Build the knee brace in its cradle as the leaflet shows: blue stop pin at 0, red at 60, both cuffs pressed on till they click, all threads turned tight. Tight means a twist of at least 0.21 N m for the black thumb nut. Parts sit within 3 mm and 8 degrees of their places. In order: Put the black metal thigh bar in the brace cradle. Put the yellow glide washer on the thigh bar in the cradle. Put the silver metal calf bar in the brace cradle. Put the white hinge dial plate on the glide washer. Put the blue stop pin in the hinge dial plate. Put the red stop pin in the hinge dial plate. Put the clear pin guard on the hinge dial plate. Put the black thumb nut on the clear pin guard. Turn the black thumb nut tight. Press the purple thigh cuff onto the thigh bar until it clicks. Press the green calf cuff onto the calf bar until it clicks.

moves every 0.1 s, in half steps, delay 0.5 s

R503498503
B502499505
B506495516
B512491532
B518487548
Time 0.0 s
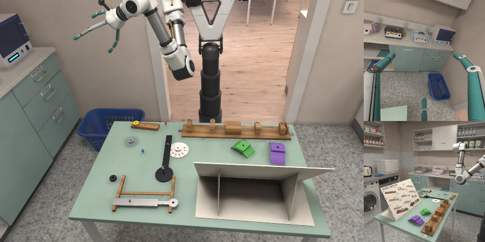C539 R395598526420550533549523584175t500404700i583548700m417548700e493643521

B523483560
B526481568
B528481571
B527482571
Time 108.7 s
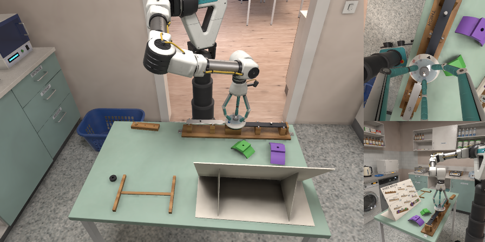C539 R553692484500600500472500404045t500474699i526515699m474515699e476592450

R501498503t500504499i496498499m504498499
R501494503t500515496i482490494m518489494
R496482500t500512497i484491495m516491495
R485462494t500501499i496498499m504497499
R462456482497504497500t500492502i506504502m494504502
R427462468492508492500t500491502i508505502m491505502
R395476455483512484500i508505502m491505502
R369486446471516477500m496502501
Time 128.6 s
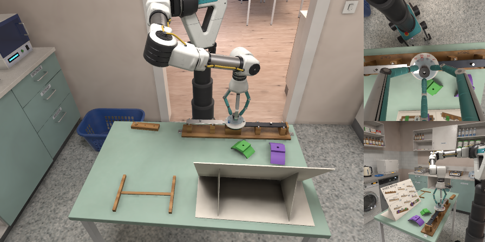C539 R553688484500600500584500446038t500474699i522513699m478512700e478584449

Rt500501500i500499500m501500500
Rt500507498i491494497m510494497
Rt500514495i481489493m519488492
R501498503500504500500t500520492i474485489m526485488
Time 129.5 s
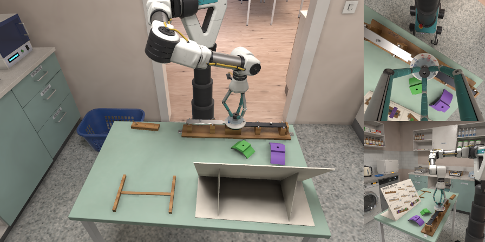C539 R553688484499600500600501493024t500481699i517509699m484509700e480581449

R501498503498656499500
R501498503498660499500
R501498503500660500500
R501496503500660500500
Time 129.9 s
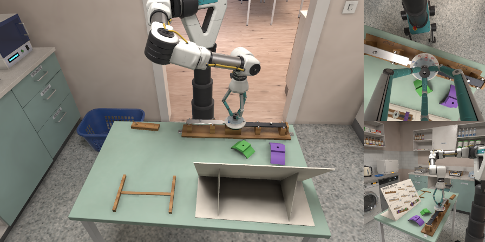C539 R553689484499600500592501462023t500482698i517509699m486510699e479582449

R501498503500660500500e485526505
R501498503498660499500
R501498503497662501500
R501498503497662501500
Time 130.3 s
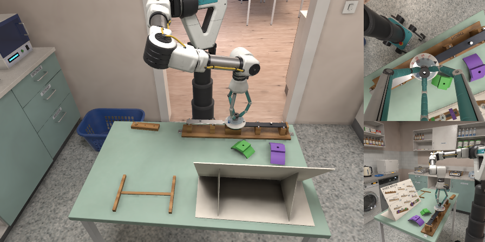C539 R553689484500600500533500406023t500482698i516510699m485509699e477586449

R501498503498662499500
R501498503498660499500e485528505
R501498503498660499500
R501498503500660500500
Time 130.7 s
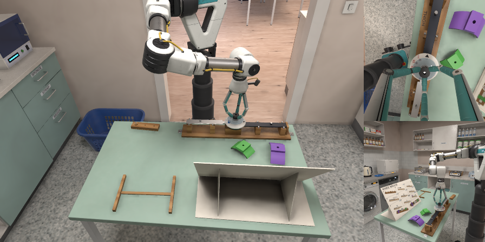C539 R553689484500600500459500409023t500482698i516510699m485509699e476591450

R501498503500662500500
R499498502500662500500
R499498502497662501500
R501498503497660501500e487534510
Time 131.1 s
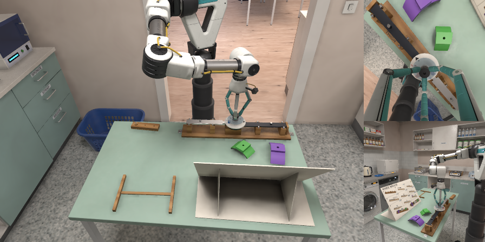C539 R553689484500600500401500484023t500482698i516510699m485509699e474596451

R500498504497660501500
R500498504498660499500
R500498504498662499500
R501498503500662500500e487540516
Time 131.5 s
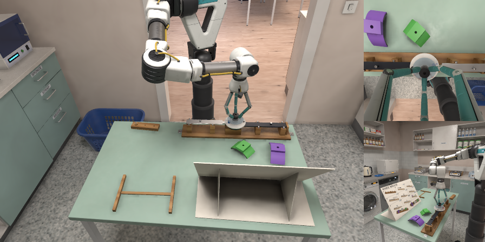C539 R553689484500600500425500566023t500482698i516510699m485509699e472601452

R501498503500658500500m525486489
R501498503500638500500
R501498503498612499500
R501498503498572499500
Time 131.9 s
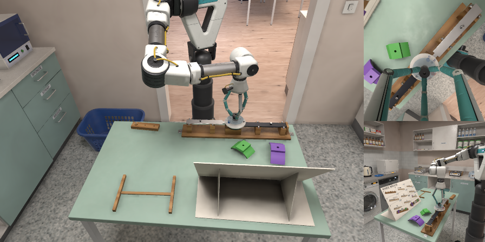C539 R553689484500600500502500600023t500482698i516510699m484509699e470607454

hold
hold
hold
hold
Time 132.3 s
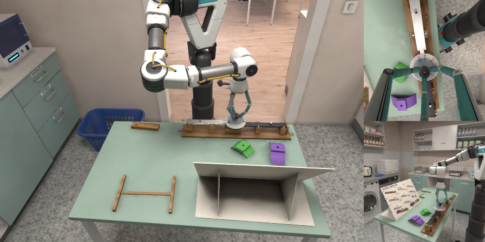C539 R553689484500600500575500566023t500482698i516510699m485509699e469614456

hold
Rt500509497i487493495m513492495
Rt500501500i500500501m500500501
Rt500499500i501500500m499500500
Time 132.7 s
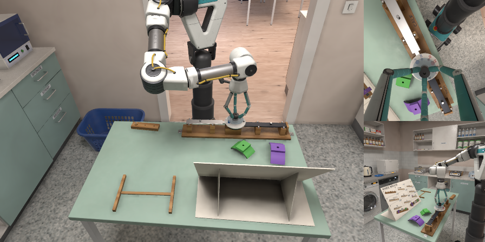C539 R553689484500600500588500547023t500482698i516510699m485509699e468616458

Rt500498500i501501500m499501500
Ri501501499m499501499
Rt500498500i502501500m498501500
Rt500497500i502501500m497501500
Rt500498500i502501500m496502500
Rt500498500i502501500
Rt500498501
R501498503500486500500
R501498503500462500500
R501498503500426500500t500499500
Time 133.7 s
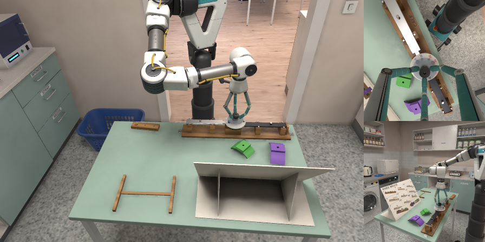C539 R553689484500600500588500547032t500478698i520512699m481511699e468616458

R501498503501390503500
R501498503501364503500e506456481
R501498503500348500500
R500498504500342500500
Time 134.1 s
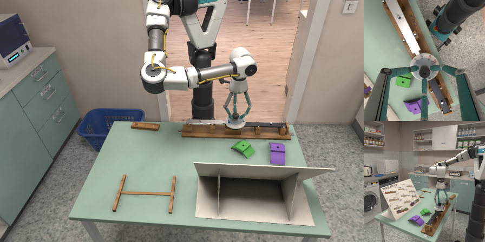C539 R553689484500600500588500548037t500475699i521513699m479513699e468616458

R500498504500340500500
R501498503502340501500
R501498503502340501500
R501498503502340501500
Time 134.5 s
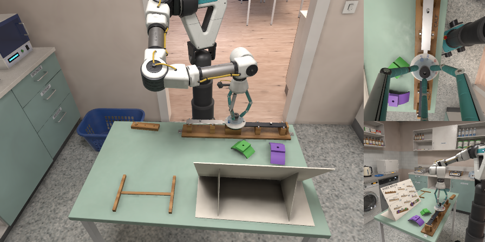C539 R553689484499600500545500589037t500474699i521513699m478513699e469612456

R501498503500340500500e507458488
R501498503500340500500
R501498503500340500500
R501498503500340500500
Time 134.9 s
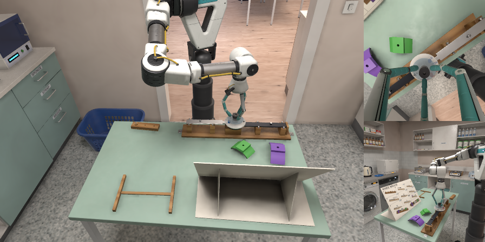C539 R553689484499600500461500592037t500474699i521513699m478513699e471606453

R501498503502338501500
R501496503502338501500
R501498503502338501500
R501498503500340500500e507466494
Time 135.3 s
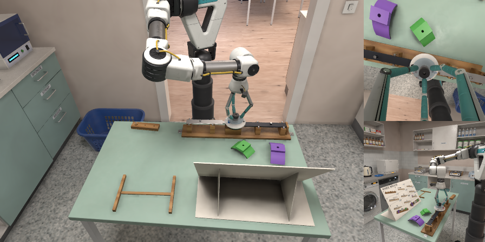C539 R553689484499600500404500529037t500474699i521513699m478513699e473599451

R501498503500340500500
R501498503500340500500
R501498503502340501500
R501498503502340501500
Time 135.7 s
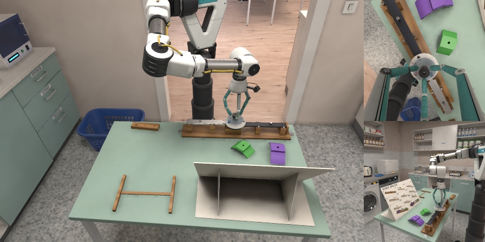C539 R553689484499600500417499445037t500474699i521513699m478513699e475594450

R501498503502340501500
R501498503500340500500e510468498
R501498503500338500500
R501498503500350500500
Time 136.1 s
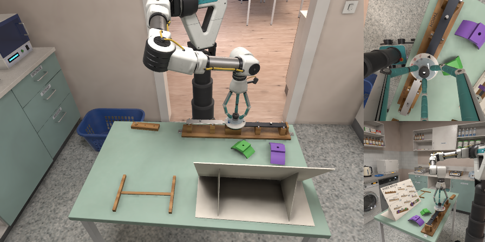C539 R553689484500600499478499402037t500474699i521513699m478513699e476589449

R501498503502374501500
R499498502500408500500t500504500i496498500m504498500
R501498503500446500500
R501498503t500504500i496498500m503498500
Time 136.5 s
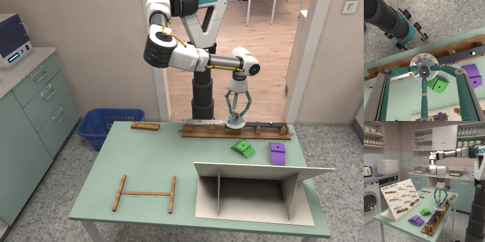C539 R553689484500600500569500428037t500474699i521513699m478513699e478585449

Rt500504500i496498500m503498500
Rt500504500i496497500m503498500
Rt500501500i500499500m500499500
Rt500506498i491495497m508495497
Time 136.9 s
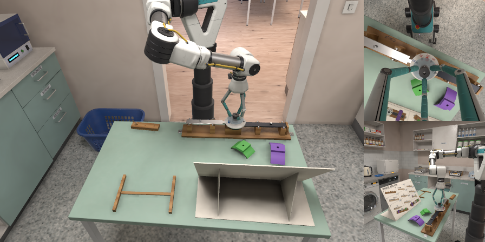C539 R553689484500600500599500486033t500477699i520512699m480512699e479582449

Rt500513495i483490493m516491494
Rt500518493i477486490m522487491
Rt500514495i481489492m517490493
R501498503499514502500t500512496i482490493m516490494
R501498503499538502500
R501498503499574502500
R501498503500612500500
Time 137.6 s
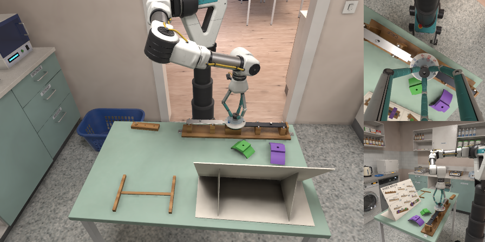C539 R553689484500600500600500492024t500482699i516510699m484510699e480581449

R501498503498638499500
R501498503498652499500
R501498503498658499500
R501498503498660499500t500513496i481490492m517489493e482524501
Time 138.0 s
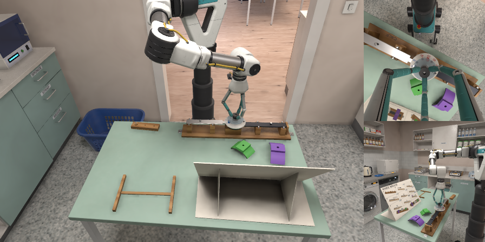C539 R553689484499600500598501482024t500482698i516510699m485510699e480582449

R501498503498660499500t500512496i482491493m516490494
R501498503500660500500t500514496i479489492m518489493
R501498503500662500500t500512497i482491494m516490494e486524503
R501498503500662500500t500514496i480489493m518489493
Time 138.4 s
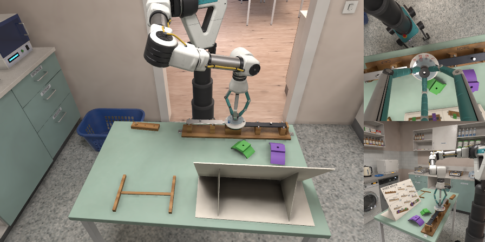C539 R553689484499600500570500428024t500482698i516509699m485510699e478585449

R501498503498662499500t500513496i481490493m517490493
R501498503498660499500t500515495i479488491m520488492
R501498503498660499500t500518494i476487490m522487491
R501498503498660499500i475486489m524486490
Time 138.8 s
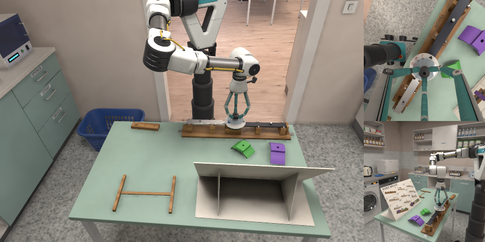C539 R553689484499600500479500402024t500482698i516510699m485509699e476589449

R501498503499662502500
R501498503499662502500e486532507
R501498503500662500500
R501498503498660499500
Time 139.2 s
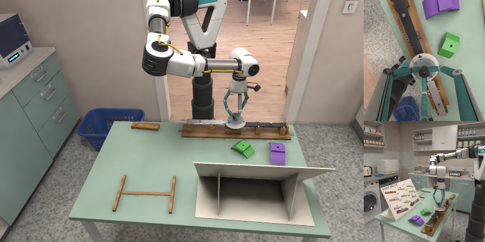C539 R553689484500600500411500453023t500482698i516509699m485509699e474593450

R501498503498660499500
R501498503497660501500
R501498503499662502500e491534511
R501498503500662500500t500516495i477488491m521487491
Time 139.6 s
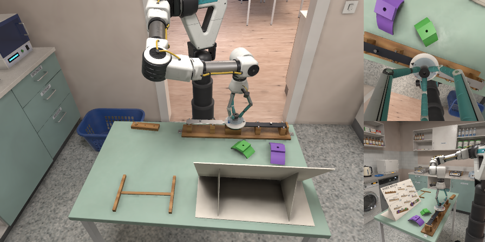C539 R553689484499600500404499528023t500482698i516509699m485509699e473599451

R501498503498662499500t500518494i475487489m523486490
R501498503498660499500
R501498503500648500500i475486489
R501498503500626500500t500516495i478487491m521488491
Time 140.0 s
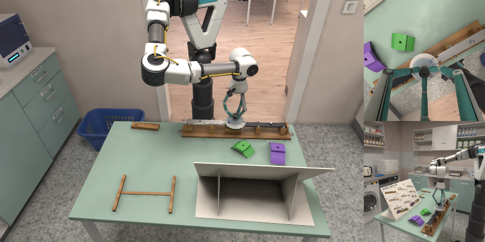C539 R553689484500600500470500595023t500482698i515509699m485509699e471605453

R501498503500592500500t500512497i483490494m516491494
R501498503499554502500
hold
hold
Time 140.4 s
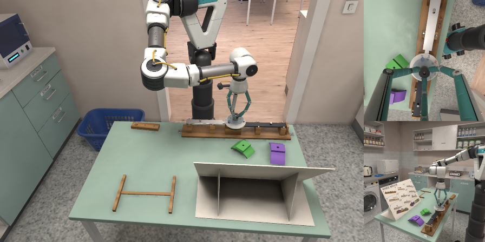C539 R553689484500600500545500589023t500482698i515510699m484509699e469611455

hold
hold
hold
Rt500506498i491495497m508495497
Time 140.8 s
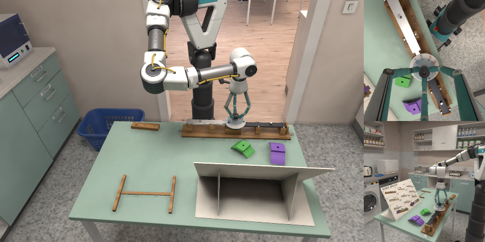C539 R553689484500600500587500549024t500482699i516510699m484509699e468616457

Rt500501500i500500501m500500501
Rt500499500i501500500m499500500
Rt500498500i501501500m499501500
Rt500498499i502501499m499501499
Rt500497500i502501500m498501500
Ri503501500m498501500
Rm498501500
R501498503498488499500t500498500i502501500m498501500
R501498503500462500500m498501500
R501498503500426500500i501501500e501472487
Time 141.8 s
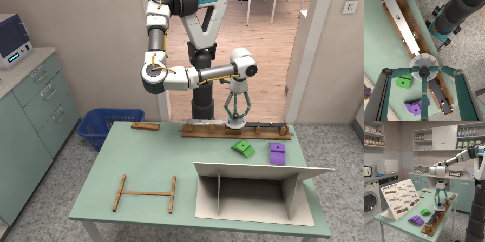C539 R553689484499600500588501547030t500478698i519511699m482511699e469617458

R501498503500390500500
R501498503500364500500
R501498503500348500500t500499500
R501498503502342501500
R501498503502340501500
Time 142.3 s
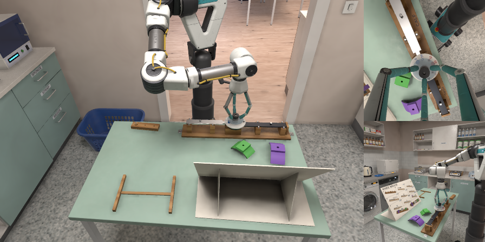C539 R553689484499600500583501556036t500475699i521512699m479512699e469616457

R501498503502340501500e506456485
R501496503500340500500
R501498503500340500500
R501498503500340500500
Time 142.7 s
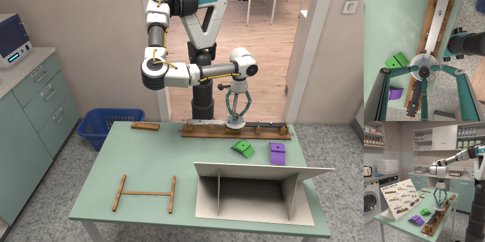C539 R553689484499600500535501593037t500475699i522513699m479513699e470610455

R501498503502340501500
R501498503502340501500
R501498503502338501500e508464492
R501498503500338500500
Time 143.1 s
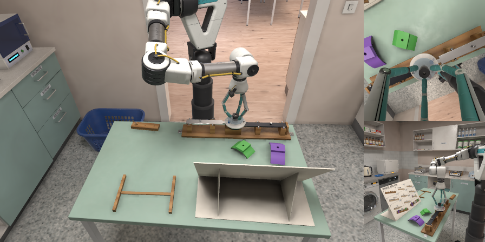C539 R553689484499600500442500581037t500474699i522513699m479513699e471604453

R501498503500340500500
R501498503500340500500
R501498503502340501500
R501496503502340501500e507464494
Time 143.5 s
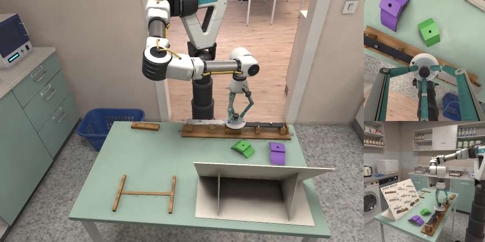C539 R553689484499600500400499508037t500474699i522513699m479513699e473598451

R501498503502340501500
R501498503500340500500
R501498503502338501500
R501498503502338501500
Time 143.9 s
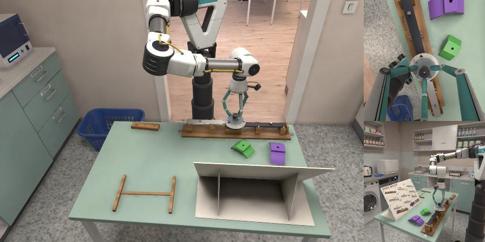C539 R553689484499600499430499428037t500474699i522513699m479513699e475593450

R501498503502340501500
R501498503500340500500
R501498503500352500500
R501498503500374500500e509476499
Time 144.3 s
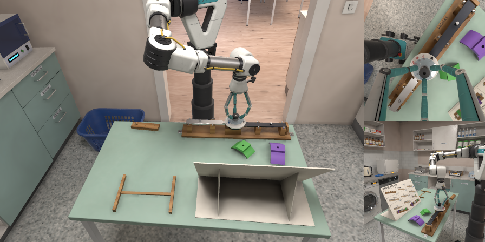C539 R553689484500600500510500401037t500474699i522513699m479513699e477588449

R501498503500408500500t500504500i496497500m503498500
R502498501500446500500t500509500
Rt500509501
Rt500503500i496498500m503498500
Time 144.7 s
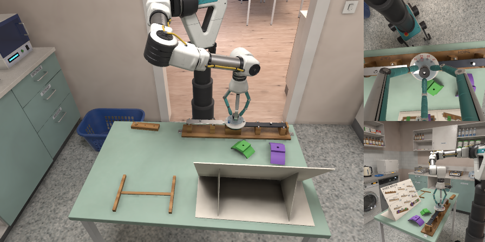C539 R553689484500600500576500435037t500474699i522513699m479513699e478584449

R501498503t500497500i496498500m503498501
Ri500501500
Rt500509498i492495497m508496497
Rt500518495i483490493m516491493
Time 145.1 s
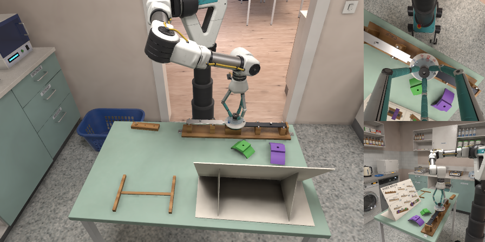C539 R553689484500600500599500490029t500480699i518510699m481511699e480581449

Rt500523493i474485489m524486489
Ri474485489m524485489
R503498503500514500500
R501498503500538500500i474486489
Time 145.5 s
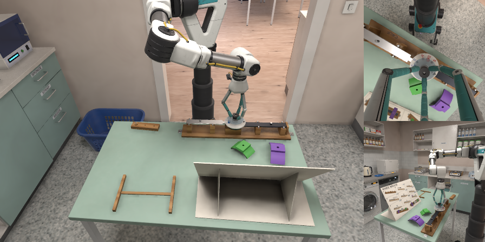C539 R553689484500600500600500492028t500478699i517510700m482510700e480581449

R501498503500574500500
R501498503500610500500
R501498503499638502500
R501498503497652501500
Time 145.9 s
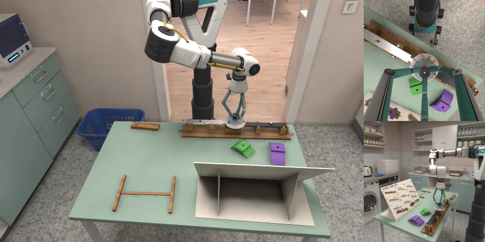C539 R553689484500600500600500491023t500483699i516509699m484510699e480581449

R502498501497658501500
R501498503498660499500
R501498503498662499500
R501498503498662499500e484522502
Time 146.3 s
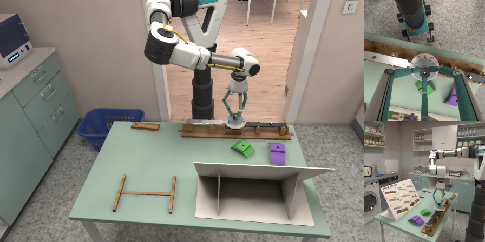C539 R553689484500600500588500453023t500483699i516509699m484510699e479582449

R501498503498660499500i473487489m523485490
R501498503498660499500
R501498503498660499500
R499498502500662500500
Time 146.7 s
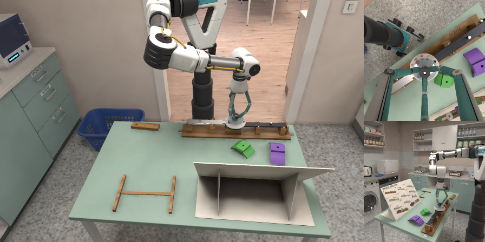C539 R553689484499600500522500402023t500483699i516509699m484510699e478587449

R498498504500662500500
R498498504500662500500
R498498504499660502500e489528506
R500498504499660502500
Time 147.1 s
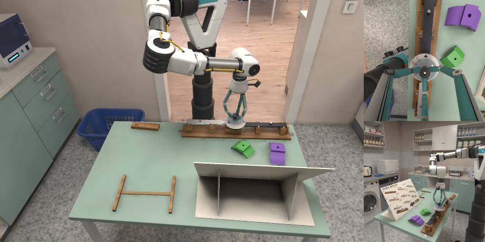C539 R553689484500600500439500421023t500483699i516510699m484510699e476591450

R500498504499660502500
R500498506498660499500
R498498504498662499500
R500498504498662499500
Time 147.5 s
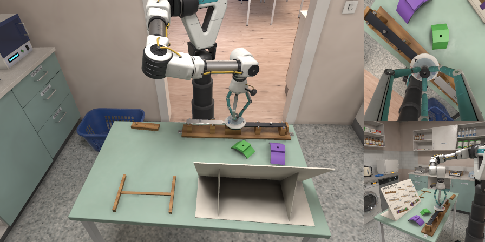C539 R553689483500600500400500496023t500483699i516510699m484510699e473596451

R500498504500662500500
R500498504500660500500t500520493m525487490e490536513
R501498503500660500500
R502498501499660502500
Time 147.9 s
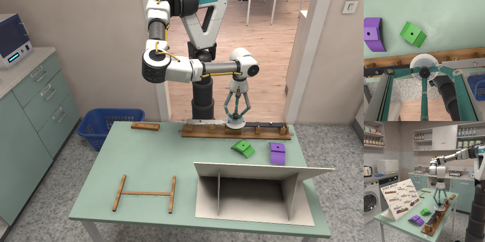C539 R553689484500600500433500574023t500483699i515510699m484510699e472601452

R503500503500650500500
R504498502497628501500
R503498503498592499500
R501498503500554500500
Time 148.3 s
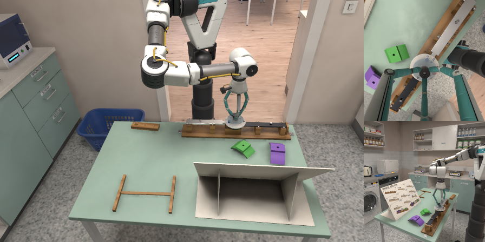C539 R553689484500600500514500599023t500484699i515510699m484510699e470608454

hold
R501498503
hold
hold
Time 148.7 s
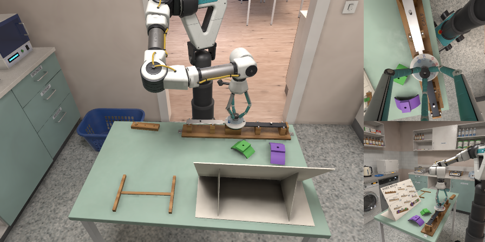C539 R553689484499600500580500560023t500484699i515510699m484511699e469614456

Rt500514495i480490492m518489493
Rt500505498i493496498m506496498
Rt500499500i501500500m500501500
Rt500499500i501501500m499501500
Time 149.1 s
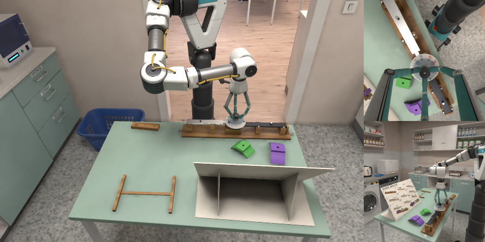C539 R553689484500600500589500546023t500484699i515510699m484511699e468616457

Rt500499500i501501500m499501500
Rt500498500i501501500m498501500
Rt500495500i504502500m497502500
Rt500494500i504501500m497501500
hold
Rt500498501
R501498503498496499500
R501498503500476500500
R501498503500450500500
